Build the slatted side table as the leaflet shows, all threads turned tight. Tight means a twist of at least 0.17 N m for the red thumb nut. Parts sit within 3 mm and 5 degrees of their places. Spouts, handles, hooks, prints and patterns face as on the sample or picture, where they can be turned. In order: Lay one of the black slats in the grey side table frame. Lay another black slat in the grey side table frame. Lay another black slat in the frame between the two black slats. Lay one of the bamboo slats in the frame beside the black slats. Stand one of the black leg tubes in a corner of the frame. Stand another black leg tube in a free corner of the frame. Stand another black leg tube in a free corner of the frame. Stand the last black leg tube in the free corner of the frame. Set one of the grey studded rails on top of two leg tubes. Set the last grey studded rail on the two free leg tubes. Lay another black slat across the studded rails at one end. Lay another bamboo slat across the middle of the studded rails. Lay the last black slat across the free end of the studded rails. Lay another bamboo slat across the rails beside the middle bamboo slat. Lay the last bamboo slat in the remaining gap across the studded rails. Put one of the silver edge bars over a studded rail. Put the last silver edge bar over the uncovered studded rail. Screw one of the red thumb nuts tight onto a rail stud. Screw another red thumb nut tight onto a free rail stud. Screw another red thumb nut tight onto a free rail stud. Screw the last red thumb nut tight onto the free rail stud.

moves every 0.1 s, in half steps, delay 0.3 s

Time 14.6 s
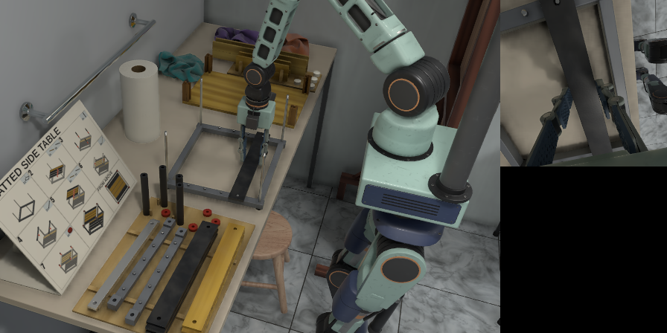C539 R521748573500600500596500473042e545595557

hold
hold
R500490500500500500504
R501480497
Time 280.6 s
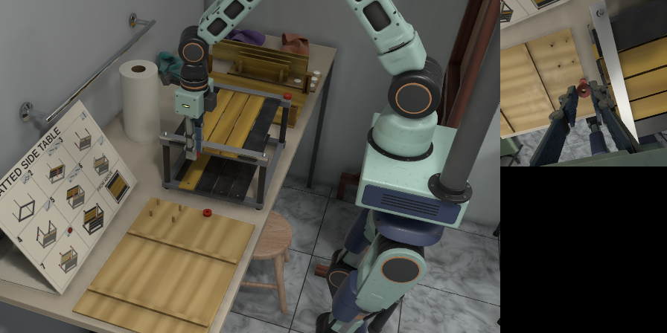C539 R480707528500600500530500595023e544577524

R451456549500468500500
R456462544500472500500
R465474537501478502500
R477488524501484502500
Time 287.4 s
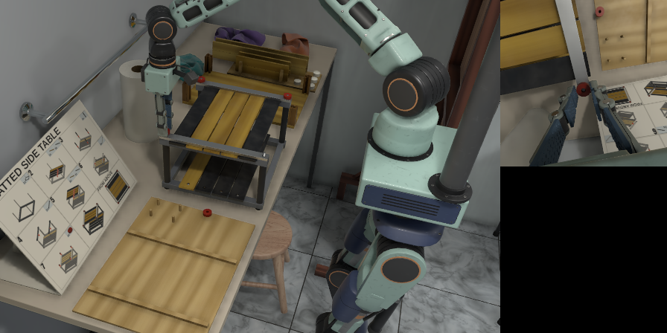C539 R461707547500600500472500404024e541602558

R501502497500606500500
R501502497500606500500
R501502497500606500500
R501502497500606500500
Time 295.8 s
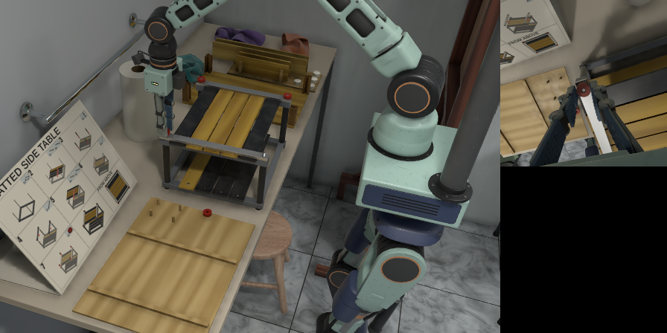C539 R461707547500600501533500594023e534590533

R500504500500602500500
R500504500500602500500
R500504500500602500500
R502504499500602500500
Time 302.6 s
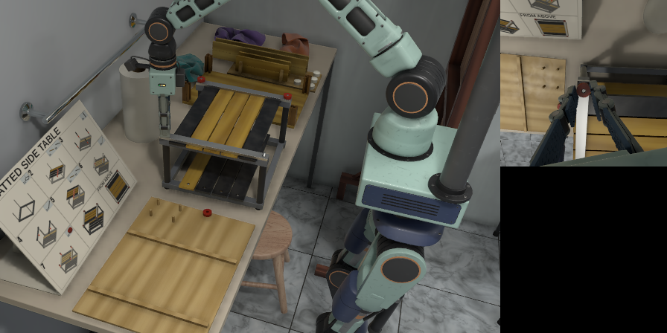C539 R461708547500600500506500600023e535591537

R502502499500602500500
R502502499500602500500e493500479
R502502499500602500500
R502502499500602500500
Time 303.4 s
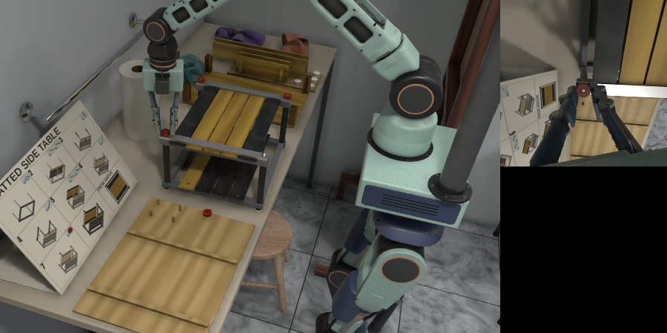C539 R461708547500600501600500495023e532589524

R502504499499600498500
R502504499499602498500
R502504499499602498500
R502504499499596498500
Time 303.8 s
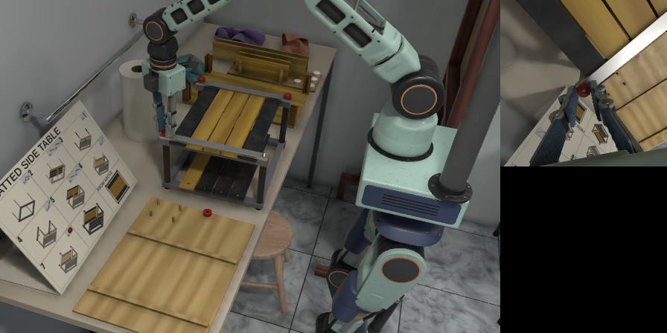C539 R461707547499600500568501427023e530590517

R502504499499560498500
hold
hold
hold
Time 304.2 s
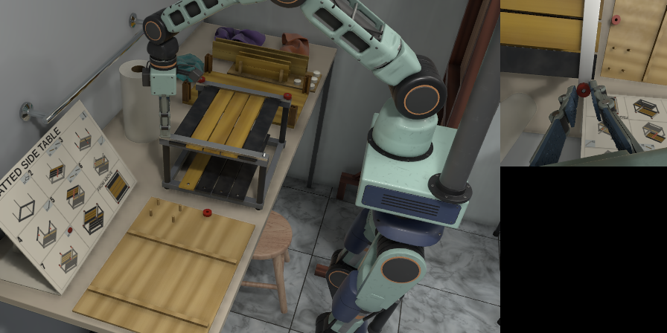C539 R461707547499600501503501400023e528592511

R502504499499486498510
R502504499499468498509
R500502500500440500500
R498498501500416500500
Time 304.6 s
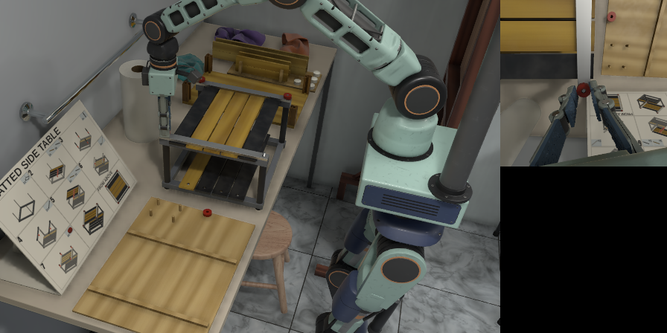C539 R461707547499600501501501400023e528592510

R500498500500406500500
R500500500498404501500
R500500500498404501500
R500500500500404500500
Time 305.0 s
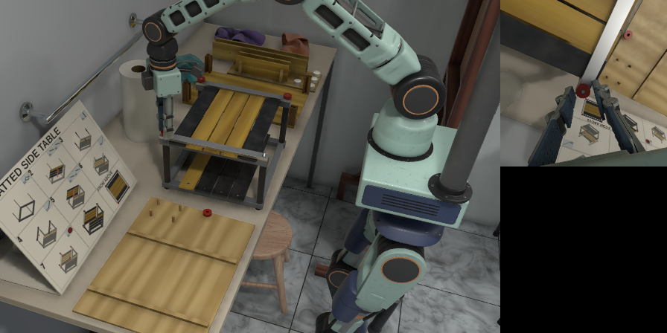C539 R461708547500600501549501413032e528591513

R500500500500404500500e510496536
R500500500500406500500
R499498503498406501500
R500498500498404501500
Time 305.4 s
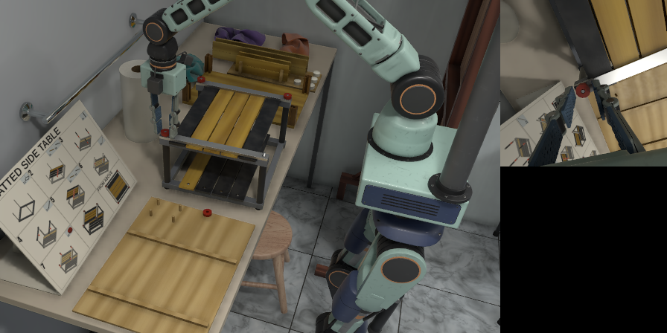C539 R461708547500600500595500468032e530590519

R500500500500404500500
R500500500500406500500
R499500498500406500500
R500500500500406500500
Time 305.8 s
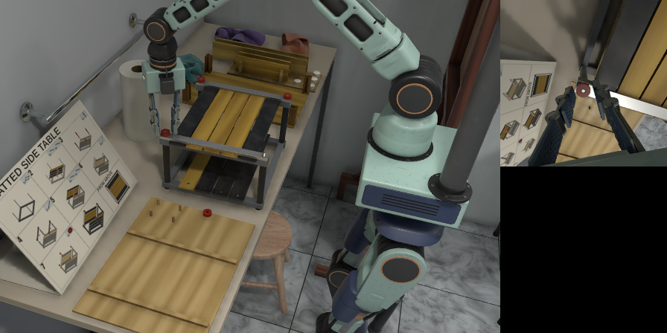C539 R461708547500600500592500540032e532590527

R500500500500404500500
R500500500498412501500
R500500500498446501500
R500502500500480500500
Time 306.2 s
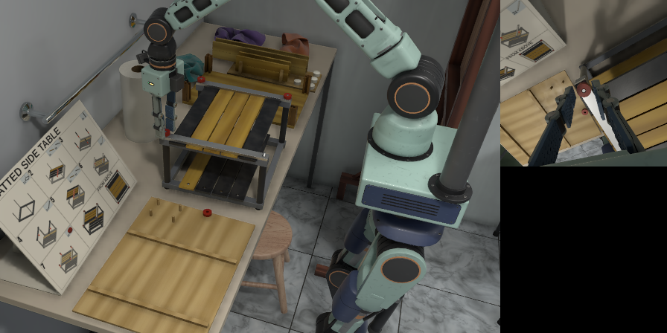C539 R461708547500600500542500591032e534590532

hold
R500500500
R501500502500504500488
R500500500500514500500
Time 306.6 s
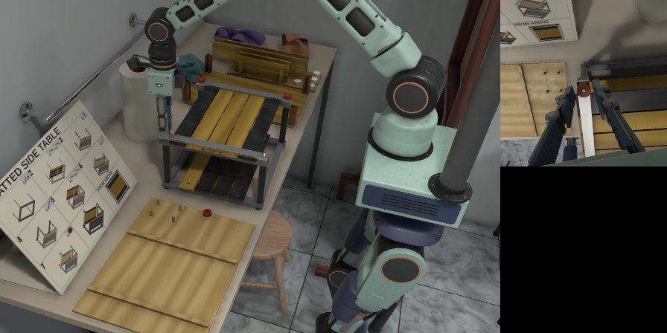C539 R461708547500600500509500600032e535591536

R500500500500530500500
R500500500500556500500
R500500500500580500500
R500500500500592500500
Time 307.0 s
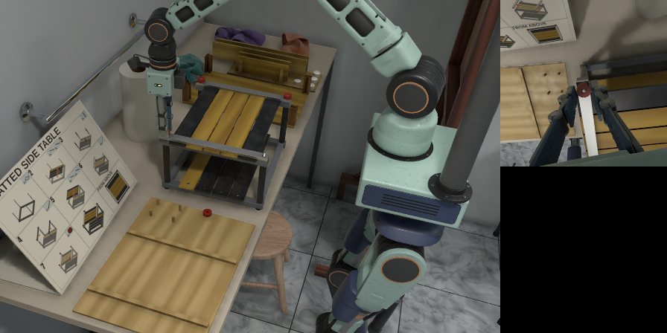C539 R461708547500600500517500598024e535591535

R500500500500594500494
R500500500500592500500
R500500500500594500500e493500479
R500500500500594500500
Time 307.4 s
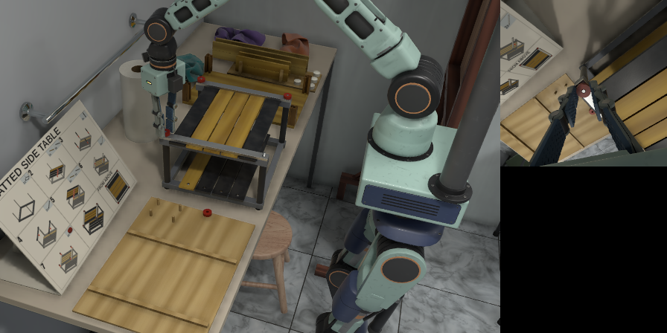C539 R461708547500600500570500571023e534590530

R500500500500592500500
R502500499499592498500
R502500499499590498500
R502500499499572498500
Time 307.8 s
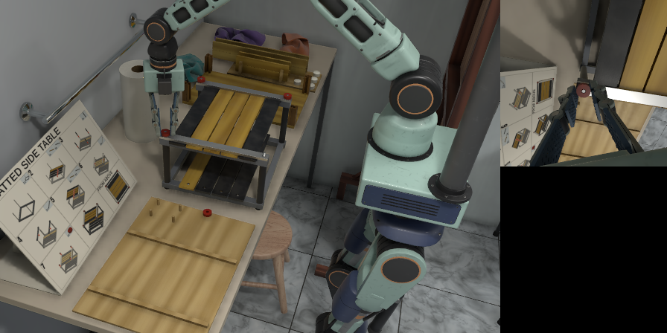C539 R461708547499600500600501508023e532590525

R502500499501550497500
R502500499501544497500
R502500499499540498500
R502500499500526500500
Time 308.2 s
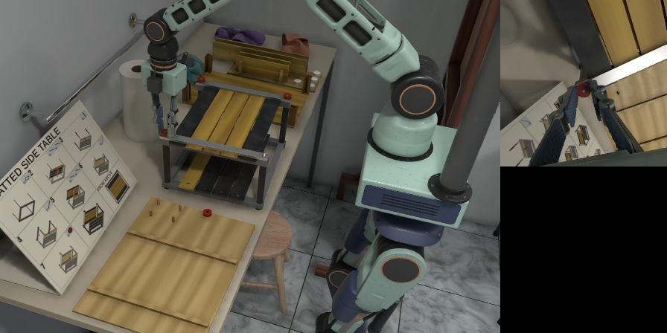C539 R461708547499600500588501452023e531590520

hold
hold
R503500501500502500510
hold
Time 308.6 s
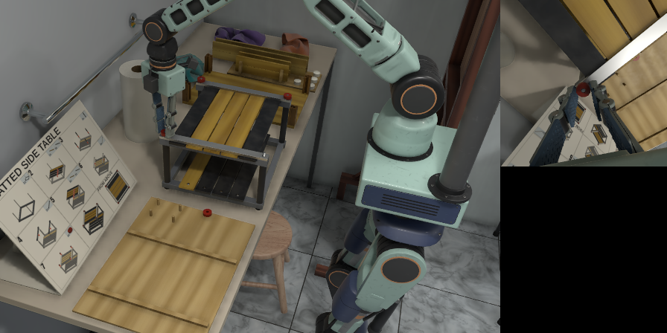C539 R461708547499600500575501434024e530590517

hold
hold
hold
hold
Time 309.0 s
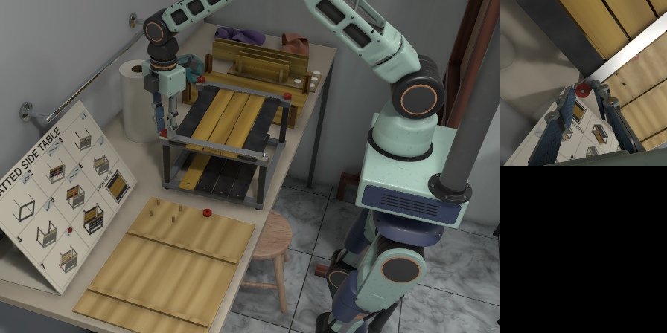C539 R461708547499600500575501434034e530590517

R500490500500500500508
R500480500
R502466499500496500500
R504460495500490500500
R509472491500480500500
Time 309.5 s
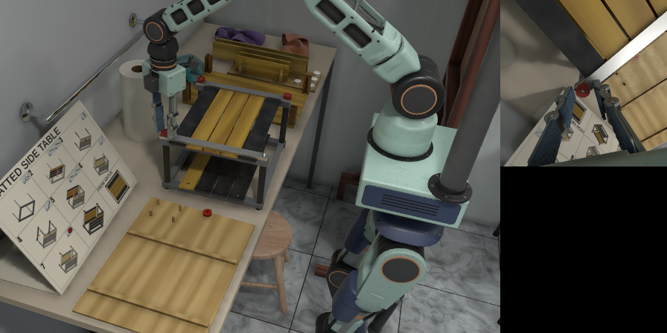C539 R461707547499600500575501433036e530590517

R513490486499474498500
R516502487499468498500
R517504484500464500500
R518504483500464500500
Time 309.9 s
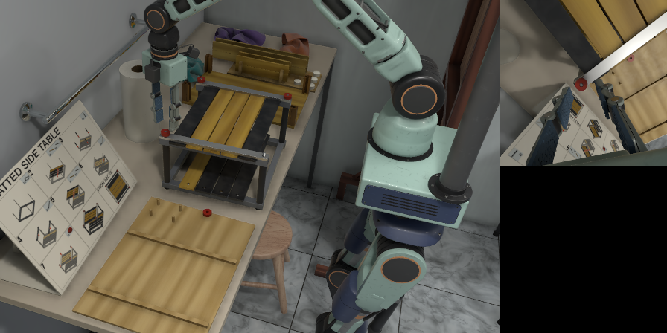C539 R462700546499600500580501440042e533586516

R518504483500464500500
R518504483500464500500
R517504482500464500500
R517504482500464500500
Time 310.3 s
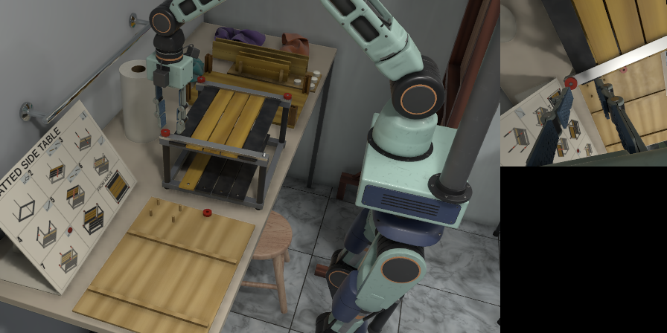C539 R466701543500600500593500462042e536583517

R517504484500464500500
R518504483500464500500
R518504483500464500500
R517502484500464500500
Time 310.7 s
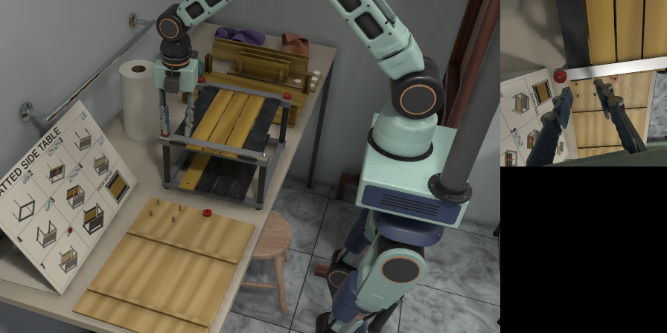C539 R470701539499600500599501486042e539580517

R518504483499464498500
R518504483499464498500
R518504483500464500500
R518504483500464500500
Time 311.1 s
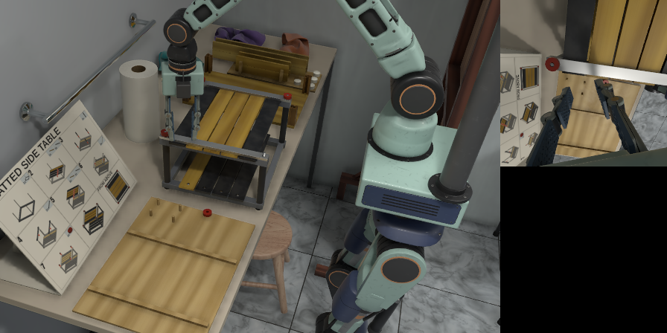C539 R474702535499600500598501517042e542578517

R517504482500464500500e510492510
R517504484500464500500
R517504484500464500500
R517504482500462500500
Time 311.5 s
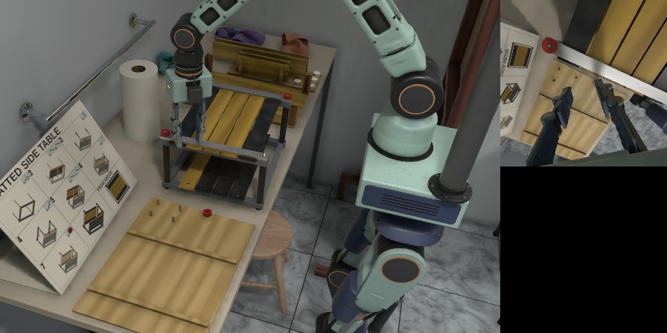C539 R478703531500600500590500544042e544576518

R518504483500464500500
R519504485500464500500
R518504483500464500500
R516506483500464500500
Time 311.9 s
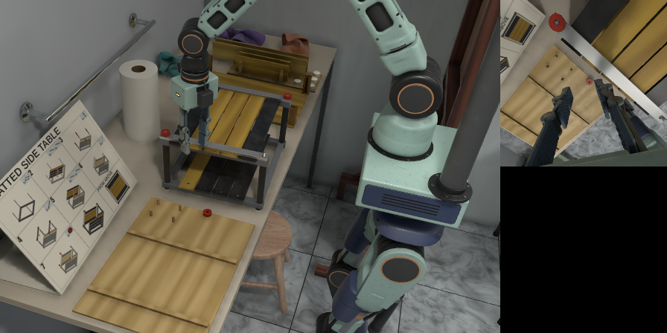C539 R482704527499600500574500568042e546574520

R518510483499464498500
R518522483499464498500
R517538484500466500500
R515564485500470500500
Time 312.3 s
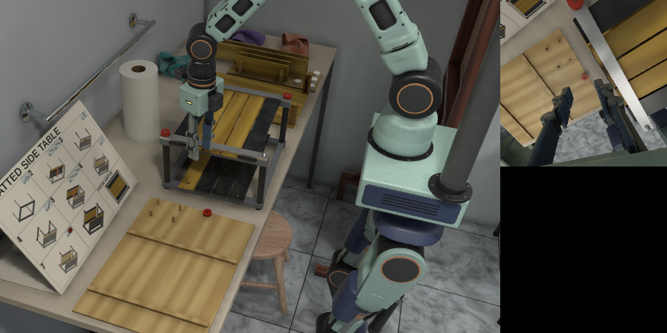C539 R485705524499600500552500585042e548573520

R511586487500476500500
R507598492500484500500
R504600495500492500500
R504590498
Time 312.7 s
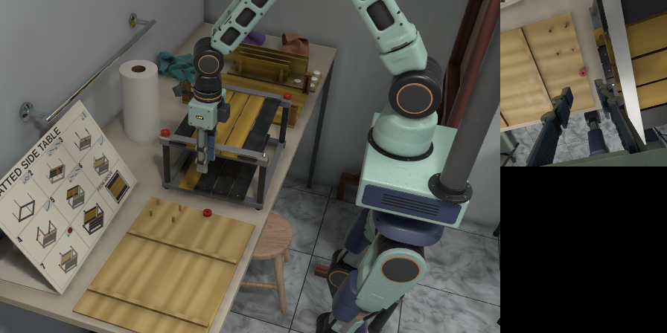C539 R489714520500600500528500596042e545576521

R500572500
R498548501
R500528500
R501512502
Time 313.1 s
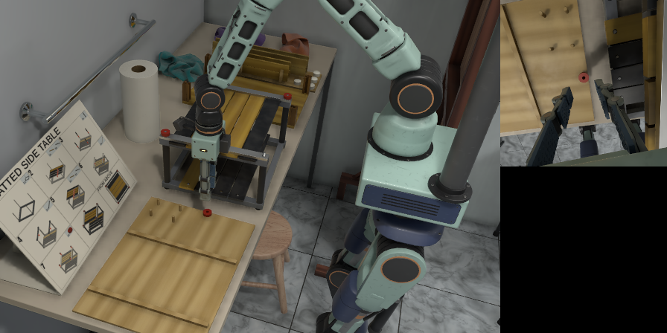C539 R490735519500600500521500598042e532588522

R500504500
hold
hold
R500508500
